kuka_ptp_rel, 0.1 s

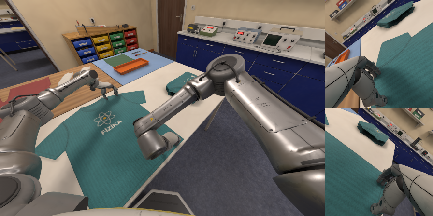R joints 95 12 -101 115 -111 98 -17, 389 8 824, 0 0 -100, 79 -62 0, 62, tips 12 12 134, 25 90 135, 6 90 135, -11 91 131. L joints 52 59 -48 62 97 -54 -36, 755 476 823, 0 0 -100, -79 61 0, 63, tips 12 -12 134, 25 -90 136, 6 -90 135, -11 -90 131. Torso joints 679. Base. Head 6 46. Camera 136 11 1379, 69 7 -72, 10 -100 0

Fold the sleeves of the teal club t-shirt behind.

R: PTP_REL {A1 -0.05, A2 -0.02, A3 -0.05, A4 -0.04, A5 -0.05, A6 -0.03, A7 0.00}
R: GRIP(62.5)
L: PTP_REL {A1 -0.08, A2 -0.08, A3 0.02, A4 -0.08, A5 -0.01, A6 0.07, A7 -0.09}
L: GRIP(62.8)
